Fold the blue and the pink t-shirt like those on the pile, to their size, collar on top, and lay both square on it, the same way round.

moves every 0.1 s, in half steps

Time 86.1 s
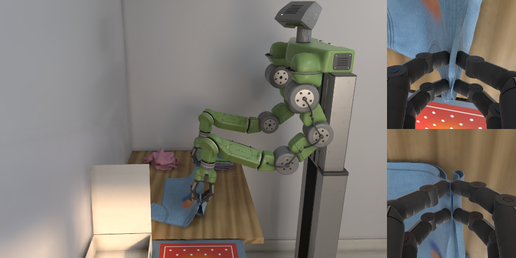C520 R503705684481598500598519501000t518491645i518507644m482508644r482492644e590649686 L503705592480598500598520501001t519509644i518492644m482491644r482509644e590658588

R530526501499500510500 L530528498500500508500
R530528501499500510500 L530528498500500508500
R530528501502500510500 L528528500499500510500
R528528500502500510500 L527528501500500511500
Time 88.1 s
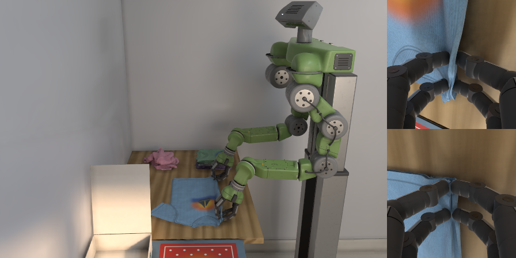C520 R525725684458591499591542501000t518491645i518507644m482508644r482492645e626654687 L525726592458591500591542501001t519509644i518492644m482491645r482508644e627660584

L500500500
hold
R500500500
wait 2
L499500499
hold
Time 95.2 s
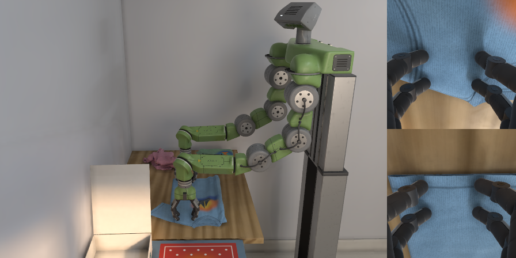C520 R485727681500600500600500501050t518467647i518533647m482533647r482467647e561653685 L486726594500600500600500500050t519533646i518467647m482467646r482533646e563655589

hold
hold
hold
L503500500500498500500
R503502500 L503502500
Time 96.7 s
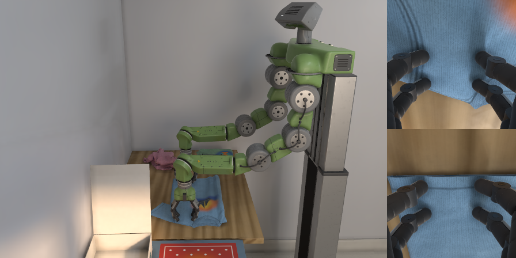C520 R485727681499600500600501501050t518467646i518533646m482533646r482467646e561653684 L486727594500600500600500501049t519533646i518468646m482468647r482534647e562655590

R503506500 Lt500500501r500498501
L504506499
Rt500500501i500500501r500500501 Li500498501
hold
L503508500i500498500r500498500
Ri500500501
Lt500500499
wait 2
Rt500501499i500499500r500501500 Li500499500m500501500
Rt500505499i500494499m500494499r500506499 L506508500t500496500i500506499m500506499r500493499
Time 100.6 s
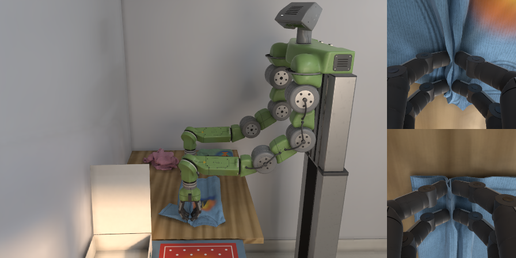C520 R490728681498600500600502501000t518491644i518506643m482507643r482491644e567655685 L491728594499600500600501501001t519509644i518492643m482491644r482507643e568657589

L508510500
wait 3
L506508500
hold
hold
R508500500 L508500500
R510492501500500497500 L510494498
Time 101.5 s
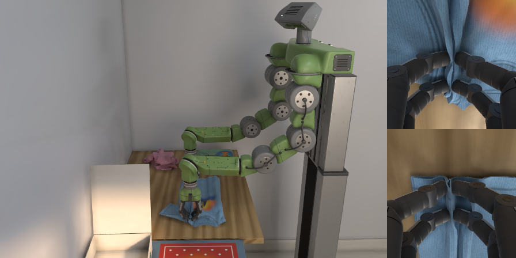C520 R491728681499600500600501501000t518491644i518506643m482507643r482492644e568655685 L492728594500600500600500501001t519509644i518492643m482491644r482507643e568657589

R510484501 L508484497
R507476501 L507476496
R509472503499502499500t500521489 L508470497m500530482
R510470501 L510470498
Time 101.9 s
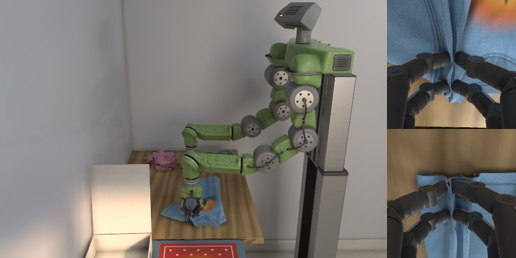C520 R492723682500600499600500500000t518491644i518506643m482508644r482492644e569654685 L493723593500600500600500501001t519509644i518493643m482492644r482508643e570657589

R511468503500500497500 L511468500500502500500
R514466503i500472482r500531481 L513464498
R516462501m500470481 L516464498
R520462500 L518462498m500530481
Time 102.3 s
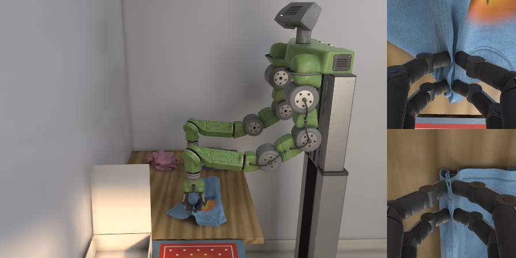C520 R495716682501600500600499500000t518491644i518506643m482508644r482492644e571652685 L496716593500600500600500500001t519509644i518493643m482492644r482508643e573655589

R523460500 L523460500499500499500
R525460500 L525460500
R527460501 L528460500
R528462500 L531462500
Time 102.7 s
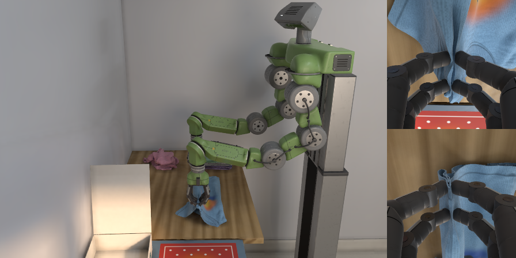C520 R500708682501600500600499500000t518491644i518506643m482508644r482492644e576650685 L501708593500600499600500500001t519509644i518493643m482492644r482508643e577653589

R531462500 L531462500
R533464501 L533464501
R535466501 L534466500
R535466501 L537468499
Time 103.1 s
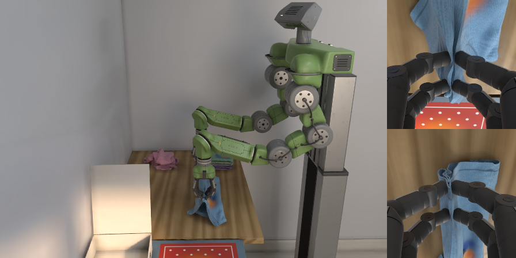C520 R507700682501600500600499500000t518491644i518506643m482508644r482492644e582648685 L507700593500600499600500500001t519509644i518493643m482492644r482508643e583650589

R537468499 L538468498
R538470501 L540470499
R538474501 L538474501
R538478501 L538478501
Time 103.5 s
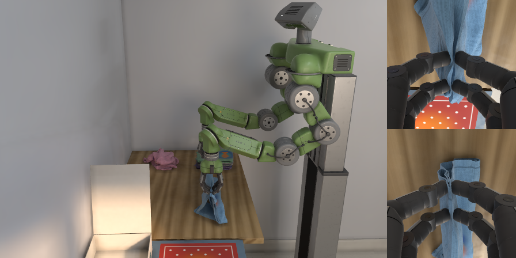C520 R514694682501600500600499500000t518491644i518506643m482508644r482492644e589646686 L515694593500600500600500500001t519509644i518493643m482492644r482508643e589648588

R537482499e527498501 L537484499
R535484501e527502501 L534486500
R533488501 L533488501
R531490500 L531488500
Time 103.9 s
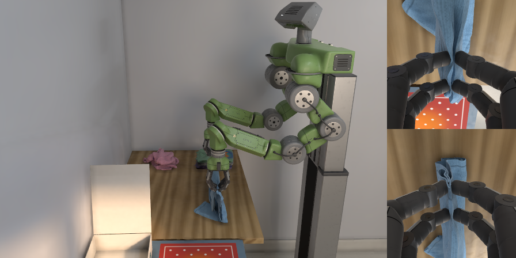C520 R521691682501600500600499500000t518491644i518506643m482508644r482492644e595646686 L522692593500600500600500500001t519509644i518493643m482492644r482508643e596646588

R528492500 L531492500e524500498
R527492501 L528492500e521502498
R524494501e518502501 L524494501
R520494500e516506501 L520496500
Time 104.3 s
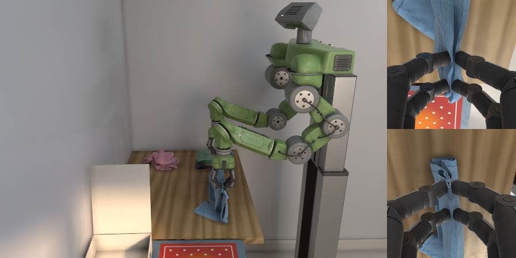C520 R526690682501600500600499500000t518491644i518506643m482508644r482492644e600645686 L527690593500600499600500500001t519509644i518493643m482492644r482508643e601646587

R514498500
L506498500
hold
hold
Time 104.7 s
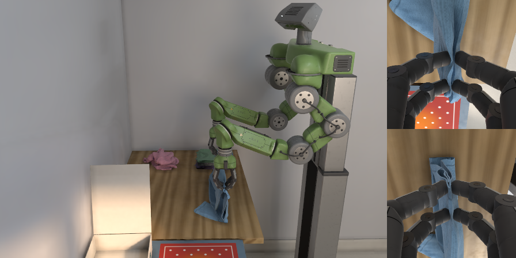C520 R527690682501600500600499500000t518491644i518506643m482508644r482492644e601646686 L528690593500600499600500500001t519509644i518493643m482492644r482508643e602646587

hold
hold
hold
hold
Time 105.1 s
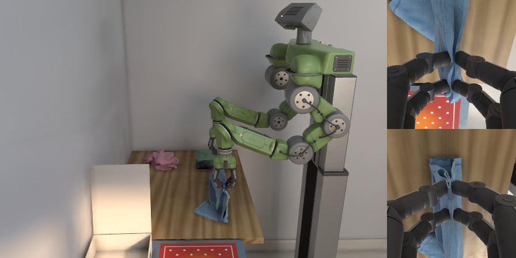C520 R527690682501600500600499500000t518491644i518506643m482508644r482492644e601646686 L528690593500600499600500500001t519509644i518493643m482492644r482508643e602646587

hold
hold
hold
hold
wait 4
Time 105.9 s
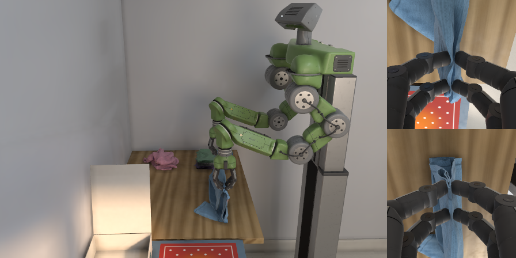C520 R527690682501600500600499500000t518491644i518506643m482508644r482492644e601646686 L528690593500600499600500500001t519509644i518493643m482492644r482508643e602646587

R497494500500500503500 L497494500500500503500
R494490500 L493490499
R492484500500500506500 L490484499500500506500
R489482500502500507500 L490480499502500507500
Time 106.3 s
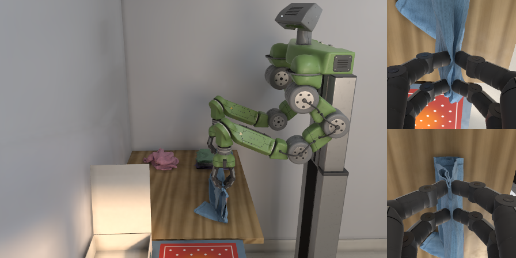C520 R525687682498600500600502500000t518491644i518506643m482508644r482492644e600646686 L526688593498600500600502500001t519509644i518493643m482492644r482508643e602646587

R486478500500500508500 L487476499500500508500
R486476500500500508500 L484474499500500508500
R486472500499500510500 L483472500500500508500
R483472500500500511500 L483472500502500510500
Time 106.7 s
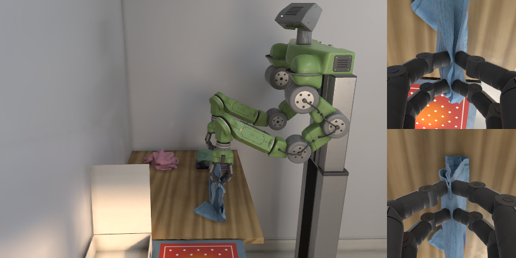C520 R522682682492600500600508500000t518491644i518506643m482508644r482492644e600645686 L522683593492600500600508500001t519509644i518492643m482492644r482508643e600645587

R483472500500500511500 L482470499500500511500
R483472500502500510500 L482470499499500510500
R483472500500500508500 L483472500499500510500
R483474500500500508500 L483474500500500508500
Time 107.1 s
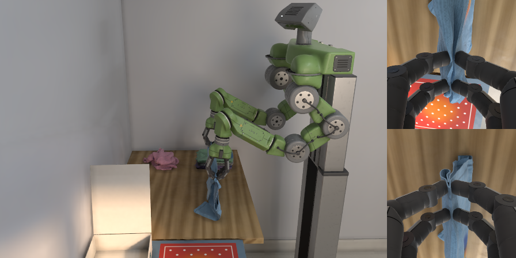C520 R518677682485599500599515500000t518491644i518506643m482508644r482492644e598645686 L518677593485599500599515500001t519509644i518492643m482492644r482508643e599644587

R486478500500500508500 L486476500500500508500
R489480500500500508500 L487478499500500508500
R492482500500500506500 L490482499
R494484500500500506500 L493486499501500504500
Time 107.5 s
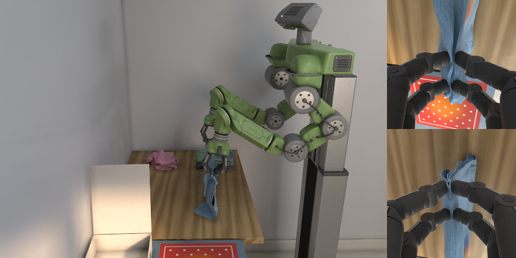C520 R515673682480598500598520500000t518491644i518506643m482508644r482492644e597645686 L515673593480598500598520501001t519509644i518492643m482492644r482508643e597644588

R497492500 L497490500
L500496500500500503500
hold
hold
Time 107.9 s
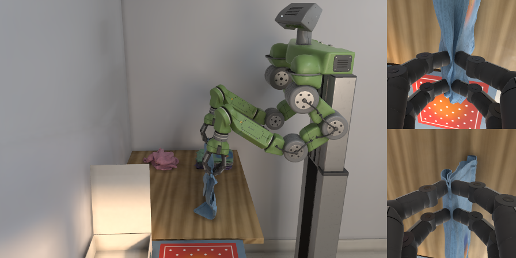C520 R514672682479598500598521500000t518491644i518506643m482508644r482492644e597645686 L515672593479598500598521501001t519509644i518492643m482492644r482508643e597644588

hold
hold
hold
hold
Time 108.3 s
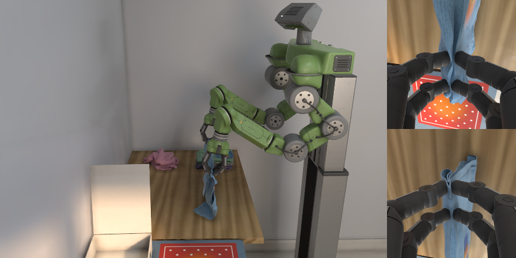C520 R514672682479598500598521500000t518491644i518506643m482508644r482492644e597645686 L515672593479598500598521501001t519509644i518492643m482492644r482508643e597644588

hold
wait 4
R507500501 L508500500
R513504501 L514504500499500499500
R518506501500500497500 L517506500500500497500
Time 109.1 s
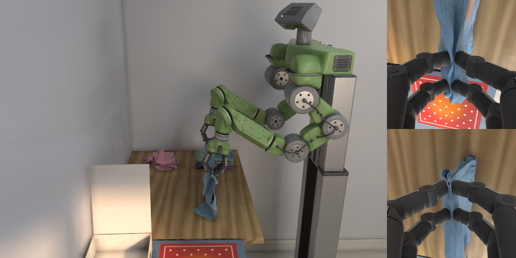C520 R515673682479598500598521500000t518491644i518506643m482508644r482492644e598645686 L516673593479598500598521501001t519509644i518492643m482492644r482508643e598644588

R521508501 L521508501
R524510501500500497500 L524510501500500497500
R525514500500500497500 L525514500
R525514500500500497500 L525516500500500497500
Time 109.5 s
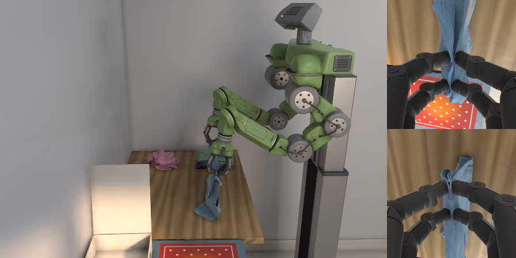C520 R520675682481598500598519500000t518491644i518506643m482508644r482492644e601646686 L520675593481598500598519501001t519509644i518492643m482492644r482508643e602645587

R528516500500500497500 L528516500500500497500
R528518500500500497500 L528518500500500494500
R527520501501500496500 L528520500
R527522501500500494500 L527522501500500494500
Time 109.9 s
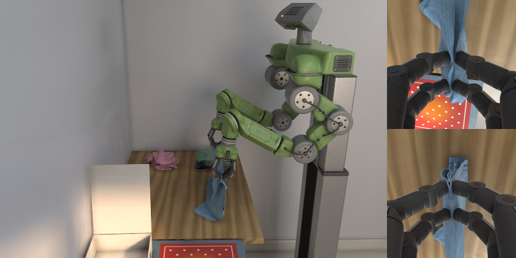C520 R525679682484599500599516500000t518491644i518506643m482508644r482492644e606647687 L526679593484599500599516501001t519509644i518492643m482492644r482508643e607645587

R527522501500500494500 L525522500
R524522501500500494500 L523522500500500494500
R523522500 L523522500i500529482
R520524500500500494500 L520522500500500494500
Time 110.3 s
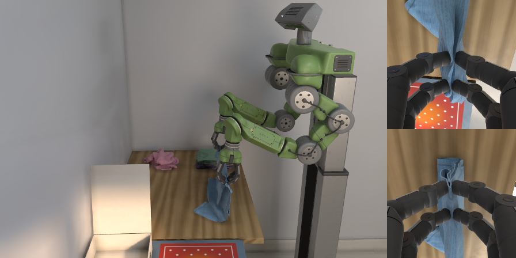C520 R530684682487599500599513500000t518491644i518506643m482508644r482492644e611648687 L530684593487599500599513501001t519509644i518493643m482492644r482508643e611646586

R518522501 L520522500
R516520501501500496500 L517520500500500497500
R514518500500500497500 L514518500500500497500
R511516500500500497500 L511514500500500497500
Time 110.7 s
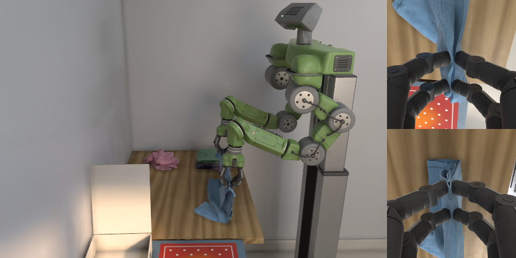C520 R534688682490600500599510500000t518491644i518506643m482508644r482492644e613649687 L534688593490600500600510501001t519509644i518493643m482492644r482508643e614647586

R508512500500500497500 L508512500500500497500
hold
R503502500
hold
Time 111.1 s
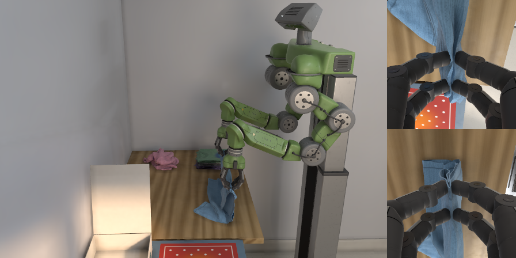C520 R535690682491600500600509500000t518491644i518506643m482508644r482492644e614649687 L535690593491600500600509501001t519510644i518493643m482492644r482508643e614647586

hold
hold
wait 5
R500500500e500490500 L500500500e500490500
R494502500 L494502500501500499500e493492502
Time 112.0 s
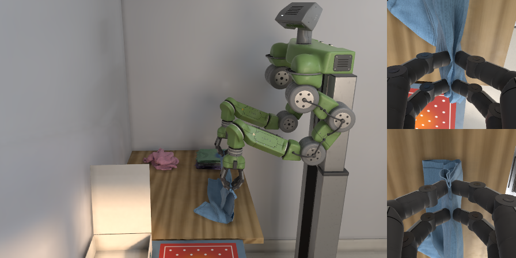C520 R534690682491600500600509501000t518491644i518506643m482508644r482492644e614649687 L535690593492600500600508501001t519510644i518493643m482492644r482508643e614647586

R489504500500500497500 L489504500500500497500e482500502
R483506500500500494500 L484506499500500494500e475508503
R480504500500500494500 L480506500
R477506500 L479508499501500496500t500479489
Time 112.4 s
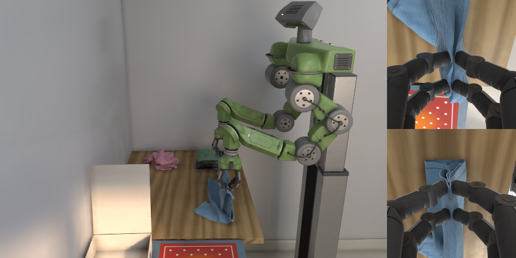C520 R531691682495600500600505500000t518491644i518506643m482508644r482492644e609648687 L531691593495600500600505501001t519510644i518493643m482492644r482508643e610647587

R479508502500500494500 L479510499500500494500
R479510502500500494500 L479510499500500494500
R477512500500500494500 L477510500500500494500i500530482m500531481r500470482
R476512499500500494500 L477512500500500494500
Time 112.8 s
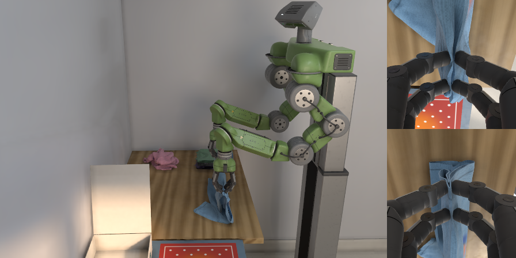C520 R526694682499600500600501501000t518491644i518506643m482508644r482492644e602648686 L526694593499600500600501501001t519510644i518493644m482492644r482508644e603647587

R476514499500500494500 L476514499500500494500
R475516500500500494500 L476516499500500494500t500478488i500530481r500470481
R476518502500500494500 L475516500500500494500
R476520502501500493500 L475520500500500494500
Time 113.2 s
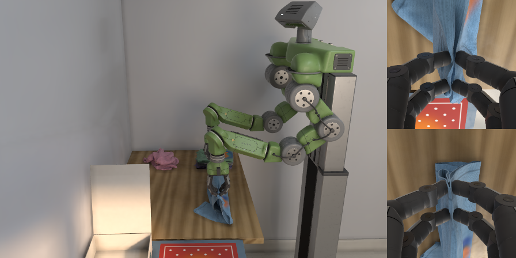C520 R521698682504600500600496501000t518491644i518506643m482508644r482492644e595649686 L521697593504600500600496501001t519510645i518493644m482492644r482508644e595648588

R477522500501500493500 L476522499501500493500
R476522499500500494500 L477524500501500493500r500469481
R476524499498500493500 L477524500500500494500
R475524500500500492500 L476524499498500493500
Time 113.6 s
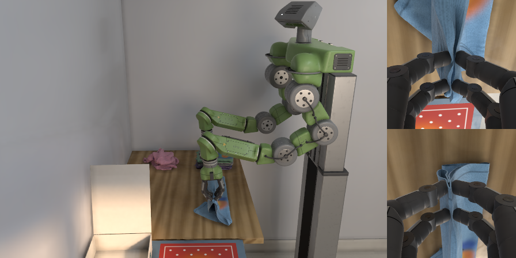C520 R515703682510599500599490501000t518491644i518506643m482508644r482492644e587650686 L516703593510600500600490501001t519510645i518493644m482492644r482507644e587648588

R475524500501500493500 L475524500500500492500m500532480
R476524499500500494500 L475524500500500492500
R477526500498500493500 L476524499501500493500
R477526500500500492500 L476524499500500494500r500469480
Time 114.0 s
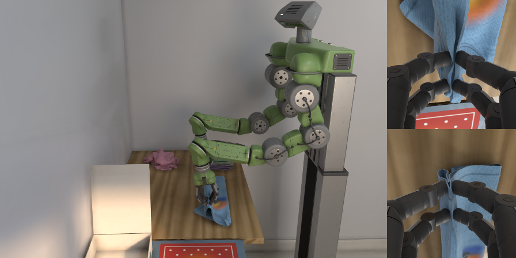C520 R510708682516599499599484501000t518491644i518506643m482508644r482492644e578650685 L510708593516599501599484501001t519510645i518493644m482492644r482508644e578648589

R477524500501500493500i500471482 L477524500500500494500
R477524500501500493500 L477524500498500493500
R477524500500500494500 L479524499500500492500
R477522500500500494500t500521488 L479524499501500493500
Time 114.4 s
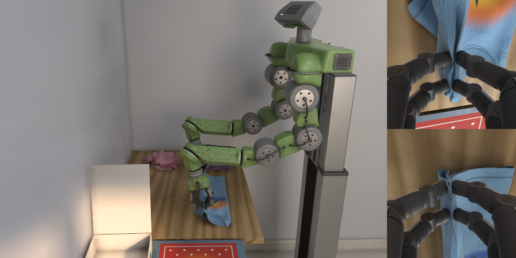C520 R505714682522598500598478501000t518491644i518506643m482508644r482492644e570650685 L506714593522597500597478501001t519510645i518493644m482492644r482508644e570649589

R479522499500500494500 L479522499500500494500
R480522500501500493500 L480520500500500494500
R482520499500500492500 L482520502500500494500
R480518500500500494500 L482520499500500494500
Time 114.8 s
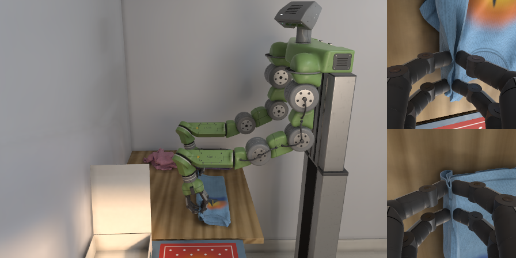C520 R501718682528596500596472501000t518491644i518507643m482508644r482492644e561650685 L501719593527596500596473501000t519510645i518494644m482492644r482508644e562648589

R482518502500500494500 L482520499500500494500
R484518502500500494500 L483516500500500494500
R484516499499500496500 L484514502500500494500t500477487
R487514499500500497500 L486514500501500496500
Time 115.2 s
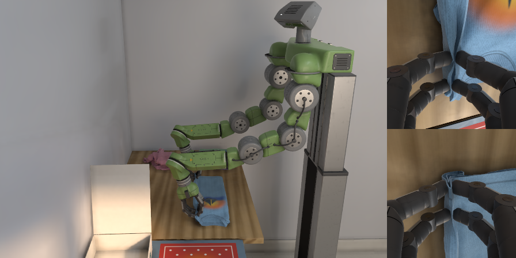C520 R497722682532595500595468501000t518491644i518507643m482508644r482492644e554648685 L497722593532595500595468501000t519510645i518494643m482492644r482508644e554647589

R489512500501500496500 L487514499501500496500
R489510500 L490512499500500497500
R490508499500500497500 L492508500500500497500
R496504501 L497504500
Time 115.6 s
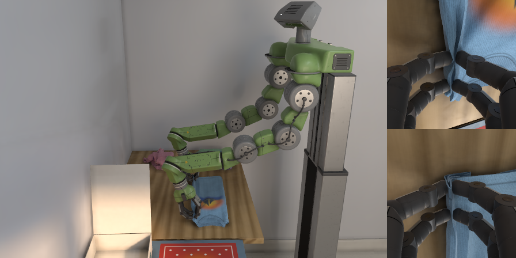C520 R494725682534594500594466501000t518491644i518507643m482508644r482492644e549647684 L495725593534594501594466501000t519510645i518494643m482492644r482508644e549645589

R500500500
L503498500
R503498500
hold
